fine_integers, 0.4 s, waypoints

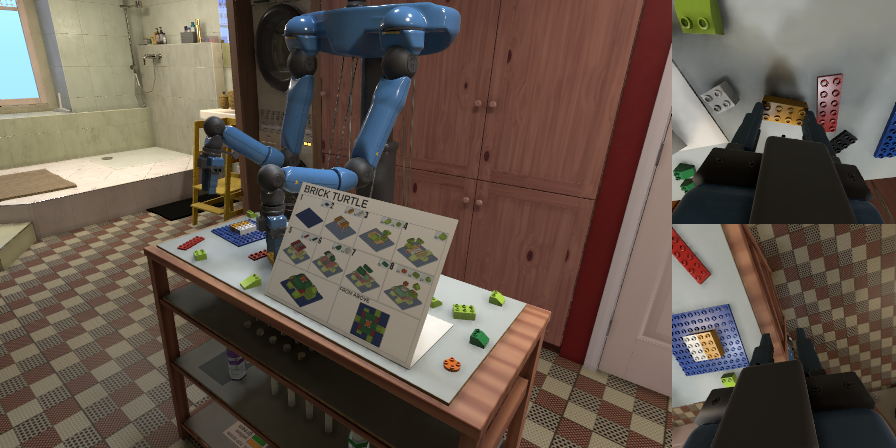R 473 -319 126, 19 -5 -98, -9 -100 3, 35. L 556 127 40, 0 0 -100, -41 -91 0, 57. Base. Camera 1271 968 554, -71 -60 -36, -65 76 0
47316,-31890,12646,30847,-1372,3022,3470,55586,12729,4026,30721,-6560,-23,5666,0,0,0

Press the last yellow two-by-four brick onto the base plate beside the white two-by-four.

47329,-31892,12639,30846,-1372,3021,3470,55380,12152,5692,30619,-7025,-18,4570,-2,8,-2
